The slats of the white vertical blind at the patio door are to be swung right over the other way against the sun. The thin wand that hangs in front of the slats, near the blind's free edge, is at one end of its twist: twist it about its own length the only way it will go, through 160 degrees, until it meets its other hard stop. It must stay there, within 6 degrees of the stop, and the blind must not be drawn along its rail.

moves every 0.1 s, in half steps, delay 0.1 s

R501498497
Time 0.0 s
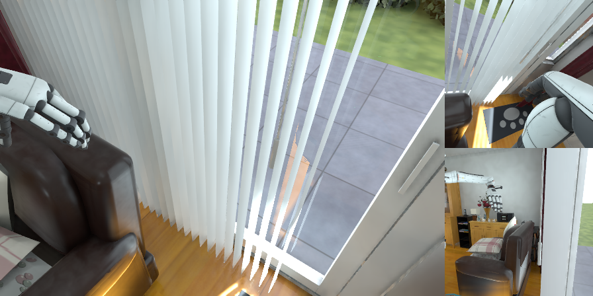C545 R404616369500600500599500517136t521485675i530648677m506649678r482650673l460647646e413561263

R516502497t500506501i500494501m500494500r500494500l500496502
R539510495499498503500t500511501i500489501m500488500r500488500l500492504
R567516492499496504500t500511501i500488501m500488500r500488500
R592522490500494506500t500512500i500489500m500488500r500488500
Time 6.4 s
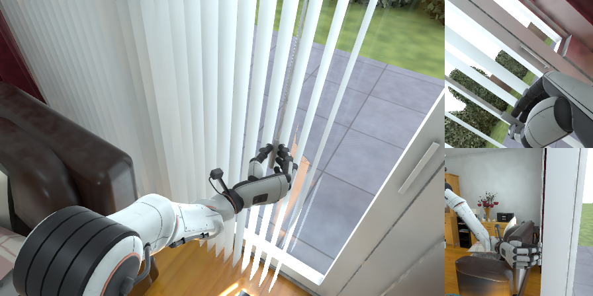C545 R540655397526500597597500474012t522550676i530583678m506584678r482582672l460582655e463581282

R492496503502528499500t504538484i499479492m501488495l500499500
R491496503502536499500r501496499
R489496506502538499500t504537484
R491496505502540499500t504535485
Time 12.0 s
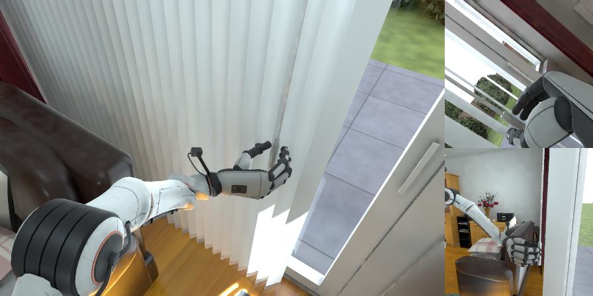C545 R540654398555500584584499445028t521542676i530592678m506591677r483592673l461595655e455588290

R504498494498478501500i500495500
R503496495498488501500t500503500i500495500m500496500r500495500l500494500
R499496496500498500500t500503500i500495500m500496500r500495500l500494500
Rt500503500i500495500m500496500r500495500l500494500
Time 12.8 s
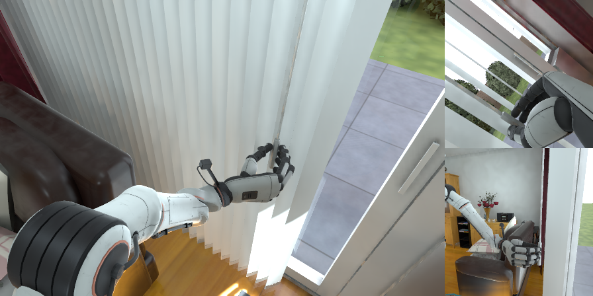C545 R540654397541500591591500459014t521548677i530584678m506584678r482581673l461582655e458584286

R496496501500510500500t504534486i499479493m500490496r500494498
R494496502500520500500t504537484i499478492m500490496
R493496504502528499500i499478491m501490496r501494498l500499500
R491496505502534499500t504537484i499478491r501494498
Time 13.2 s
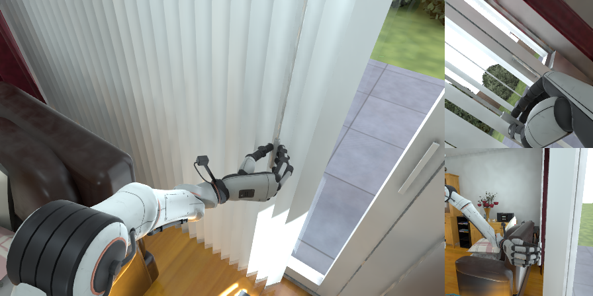C545 R540654397548501588588499452010t521551676i530582678m505583677r482580673l461581655e456585288

R492496507503540501500
R492496507503540501500t504536485
R492494509502540499500t504535486i498479492
R494494508502538499500t503526490i498484494m500493497r500496498
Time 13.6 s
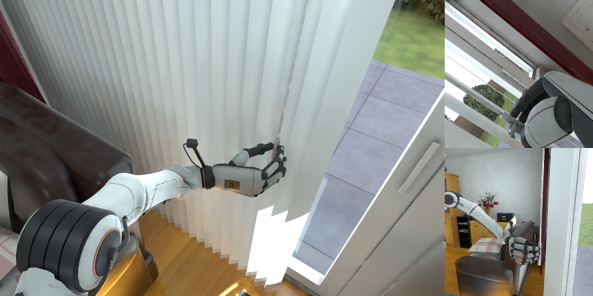C545 R539655398570501571571500430010t522551676i531582678m506582677r482580673l461580655e451596295

R496496508502532499500t501509497i499495498m500498499r500499499
R497496505502524499500t500499500i500501500m500501500r500501500l500501500
R499496503502514499500t500499500i501501500m500501500r500502500l500502500
R500496500502506499500t500498500i501501500m500502500r500502500l500503500
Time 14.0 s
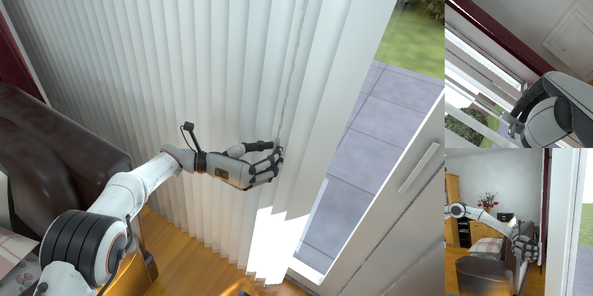C545 R539654398585501553553499415012t522550676i530583678m506583678r482581673l460580655e449612302

R502496499502504499500t500498500i500502500m500502500r500503500l500503500
Rt500495500i500506500m500506500r500507500l500507500
R503498495502492499500t500493500i499508499r500509500l500510500
R502496493501482497500t500495501i499505500l501510500
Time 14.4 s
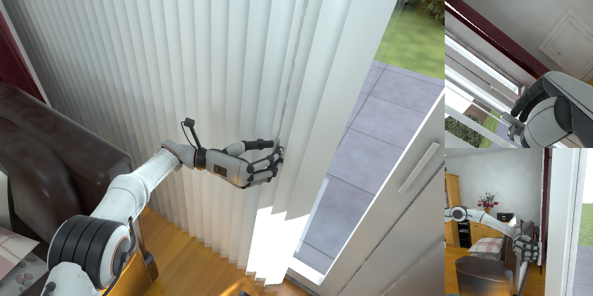C545 R539654399587501549549500413018t521546676i531586678m506587678r482585673l460584655e449616303

R503496490499474498500m500502500
R505498490498468501500l500503500
R504498488501466502500
R505498490501466502500
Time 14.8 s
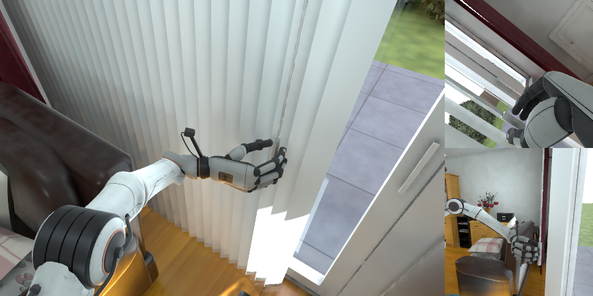C545 R539654398577499564564499423028t521541677i530591678m506591678r482592673l461594655e450602298

R505498490498466501500
R506498492498466501500
R506498492500466500500
R506498492500464500500
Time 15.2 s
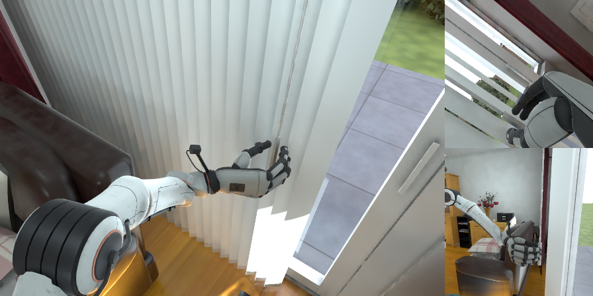C545 R540654398560500580580500440028t521541677i530591678m506591678r482592673l461595655e454589291

R508496491498464501500
R508496493498464501500
R508496493500466500500
R508498493500466500500
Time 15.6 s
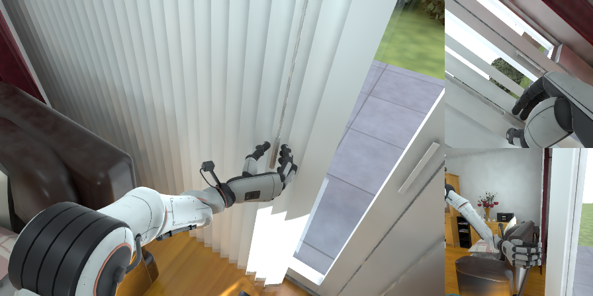C545 R540654398534500594594500466028t521541677i530591678m506591678r482592673l461595655e460583284

R509496495499466498500
R509496495497464499500
R509496495497464499500
R511496494500466500500t500504500i500496500m500497500r500497500l500496500
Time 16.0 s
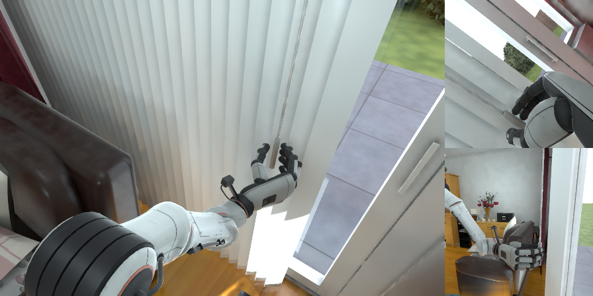C545 R540654398509500600600500491028t521541677i530591678m506591678r482592673l461595655e468580279

R509496497500470500500t500506500i500494500m500495500r500495500l500494500
R508496497499478498500t500506500i500494500r500495500l500494500
R503494497499488498500t500505500i500494500m500495500r500495500l500494500
Rt500505500i500499500m500495500r500495500l500494500
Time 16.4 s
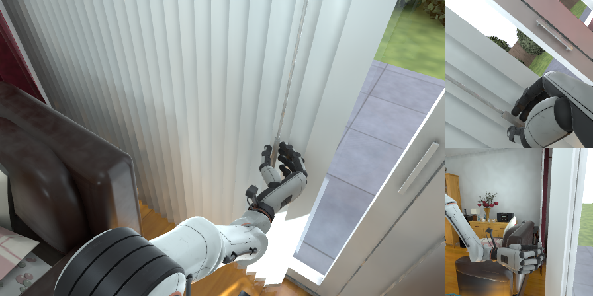C545 R541654398489500599599501511020t521546677i530587678m506588678r482588673l461590655e475581275

Rt500505500i500500499m499500500r500495500l500494500
R496496499t500501499i500496499m500499499r500494500l501495500
Rt501515495i499488497m500495498r501497499
R497496499500502500500t503528489i499481494m501490496r501495498
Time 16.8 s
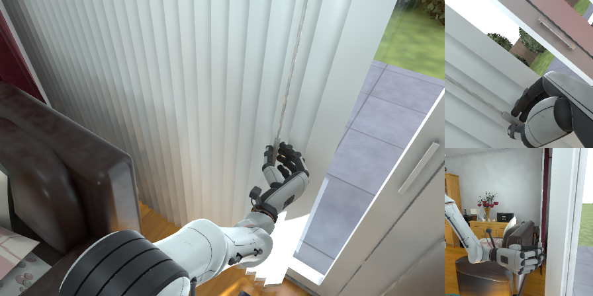C545 R541654397485500599599500515015t521550677i530586678m505586678r482583673l461582655e476581274

Rt505539483i499477491m500489495r501493497
Rr500494498
Rt504537484m500490496
Rt504536485i498479492
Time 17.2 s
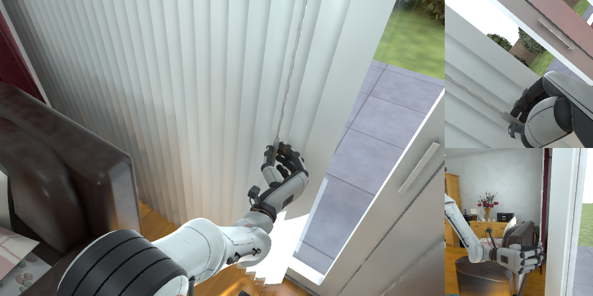C545 R541654397486500599599500514010t521552676i531583678m505583677r482582673l461581655e476581274

Rt504534485m501491496
R497494499t504533486i498480492r501495498
Rt504531488i498481493m501492497
Rt503530488
Ri498482493
Rt503529489
R497494499502504499500t503528489i499482494
R495496497502512499500
R493496498501522502500
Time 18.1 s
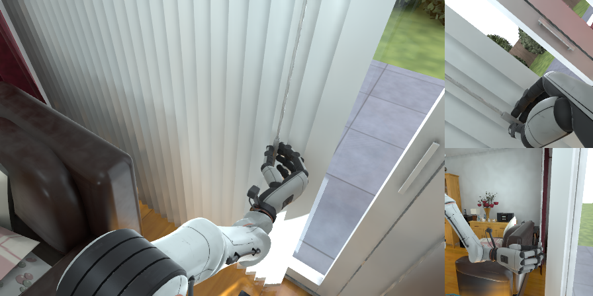C545 R541654397488500599599499512010t521551676i529583678m506583678r482582673l461581655e475581275

R489494499501530502500
R489494499503534501500t504527490i499483494m500493497r500497499
R489496499502534499500
R490496501502536499500t504526491i500484494
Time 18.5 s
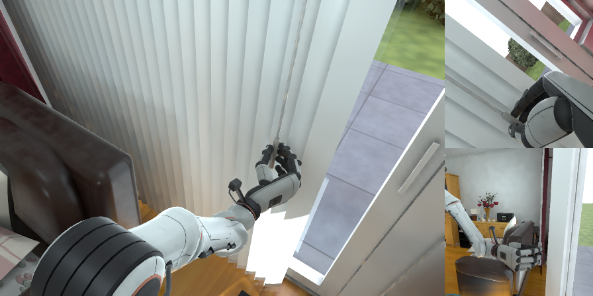C545 R540654397508500600600500492010t521551676i529583679m506584678r482581672l461581655e468580278

R490496501503536501500t504525491
R491496503503536501500
R491494503503536501500
R491494503503536501500i499485494m500494497
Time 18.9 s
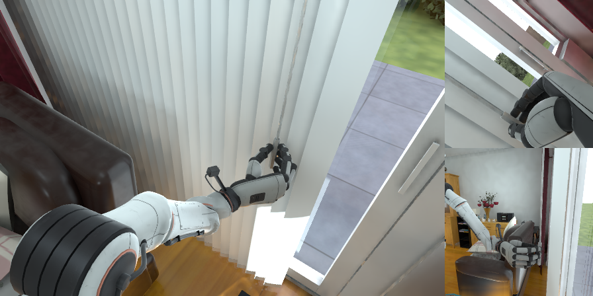C545 R540654397533500595595499467010t521551676i530583679m506583678r482581672l461581655e461582284

R491494505502536499500
R491496505502536499500
R493496504502536499500m501494497
R494496506504536499500t504527490i499484494m501493497
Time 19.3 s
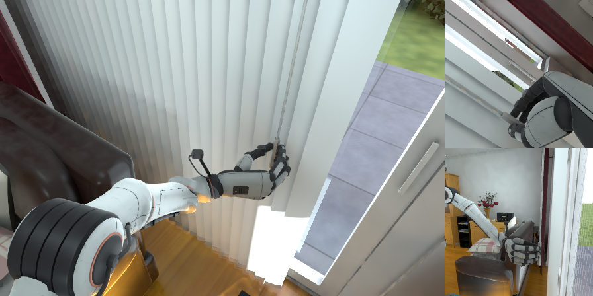C545 R539654398556501583583499444010t521551676i530583678m505583678r482581672l461581655e454588290

R494496506504536499500
R494496506502532499500t504528489i498483494r501497499
R496496506502528499500
R497496505502524499500
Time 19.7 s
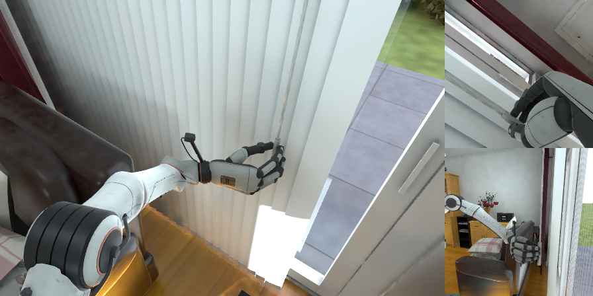C545 R539654398575500566566499425010t521551676i530583678m506583678r482581672l461581655e450600297

R499496503502520499500
R500496500502516499500t502514496i500491497m500496498r500498499
R500496500502508499500t500499501i500499500m500499500r500499500
R501496497502504499500t500498500i500500499m500500499r500500499l500501500
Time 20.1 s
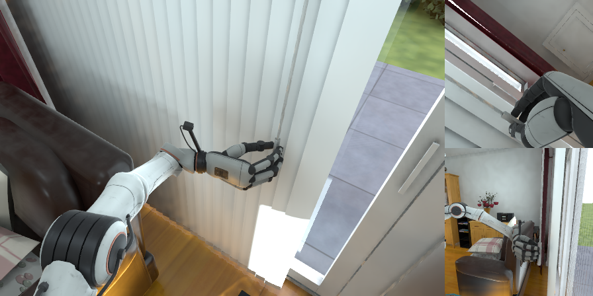C545 R538654398584500554554499416010t521552676i529584679m506584678r482582673l461581655e449612302

R502498499502504499500t500498500i500501500m500501500r500501500l500502500
R502498499t501498499i500502499m500502499r500502500l500503500
Rt501498500i500503500m500503500r500503500l500504500
Rt501491500i500508500m500508500r501507499l500512500
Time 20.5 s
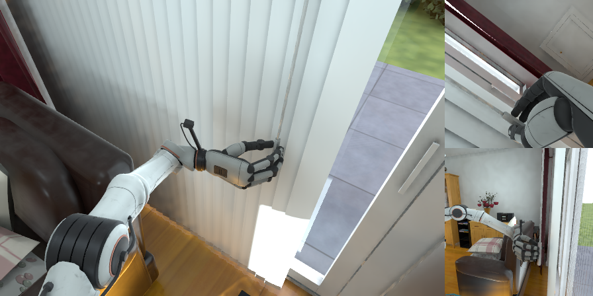C545 R539654399586500551551500414016t520549676i529586679m506586678r482583673l461583655e449615302

Rt501492500i500506500m500506500r500510500l501510500
Rt500495500m500503500r500507500l500509500
hold
hold
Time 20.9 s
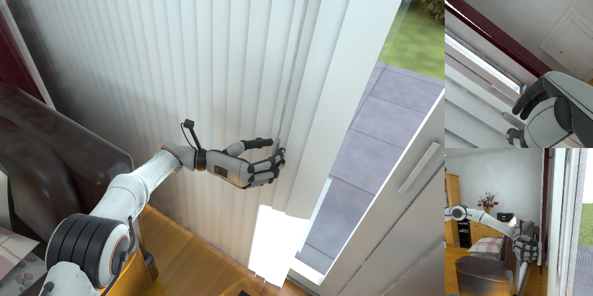C545 R539654399586500551551500414030t521541676i529592678m506593678r482593672l462594655e449615302

R499500496
hold
hold
R499498498
hold
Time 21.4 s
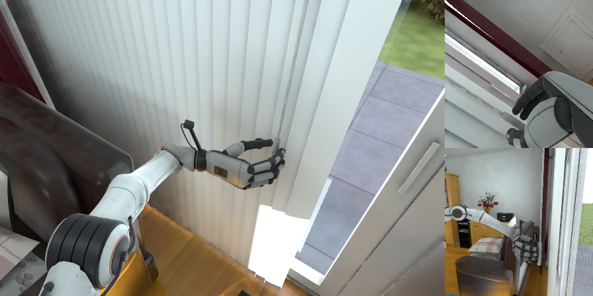C545 R539654398586500551551500414030t521541676i529592678m506592678r482593672l461596656e449615302

R497498497t500497501i501502500m500503500r500503500l500503500
R490498491500496500500t500491501i501508500m500509500r500508500l500508500
R482496483500490500500t501486500i500513500m500514500r500514500l500513500
R471494472500484500500t501483500i500517500m500516500r500516500l500516499
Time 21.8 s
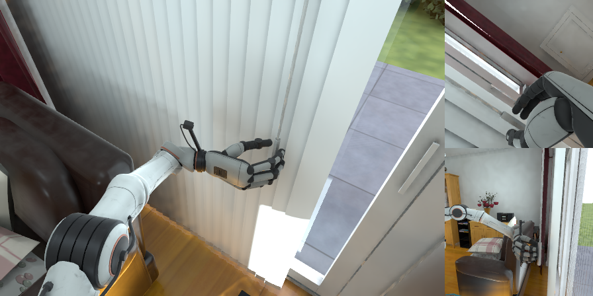C545 R538654398586500551551500414033t521539677i530593678m506594678r482594672l461597656e449613302

R464496462500480500500t500487500i500513500m500513500r500513500l500513499
R462498451500480500500t500492500
R462500443500478500500l500503500
R461500433500478500500
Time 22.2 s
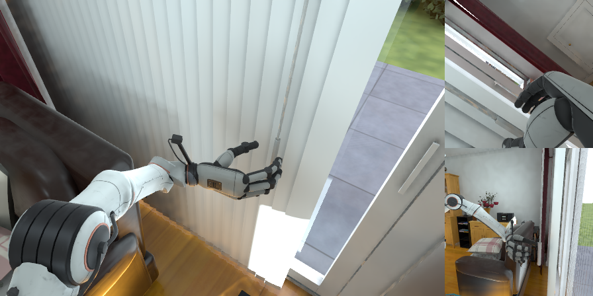C545 R531654391577499564564500423070t521521677i530612678m506612678r482613672l461616655e446595296

R459498423500476500500
R465498427501478502500
R475500439501484502500
R484500459500492500500
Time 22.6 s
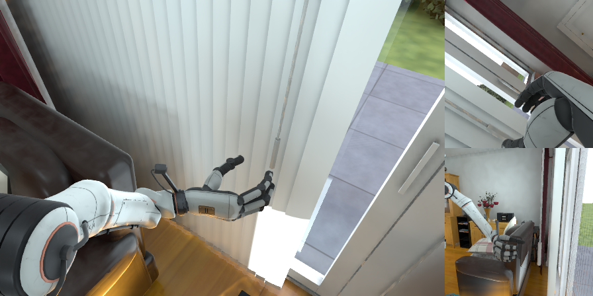C545 R522654379565499576576500435071t521520677i530613678m506613678r482613672l461617655e444578285

R494500481
hold
R502498499500500500500
hold
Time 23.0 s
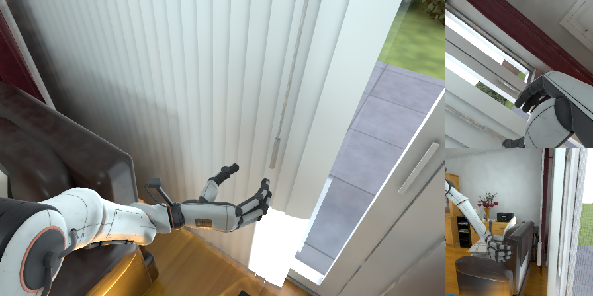C545 R519654372561499579579500439072t521520677i530613678m506613678r482613672l461617655e444575282

hold
hold
hold
hold
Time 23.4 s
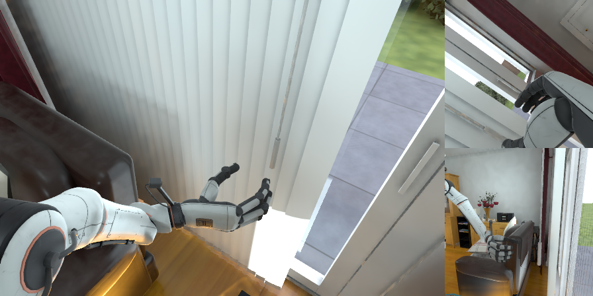C545 R519654372560500580580500440072t521520677i530613678m506613678r482613672l461617655e444575282

hold
hold
hold
hold
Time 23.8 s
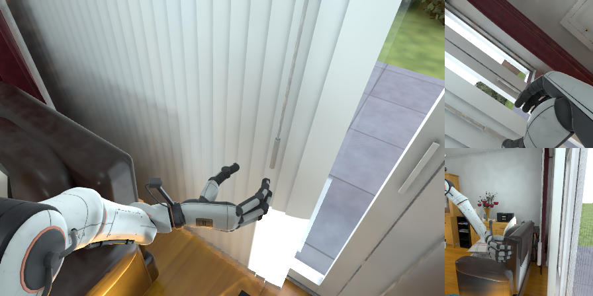C545 R519654372560499580580500440072t521520677i530613678m506613678r482613672l461617655e444575282

hold
hold
hold
hold
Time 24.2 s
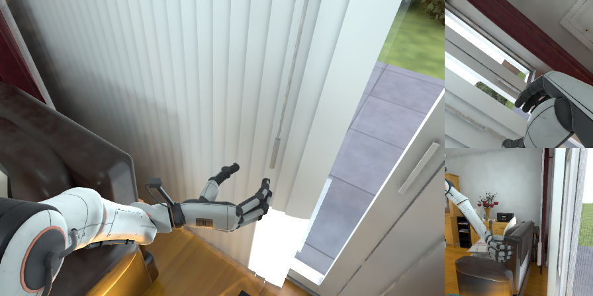C545 R519654372560499580580500440072t521520677i530613678m506613678r482613672l461617655e444575282

done
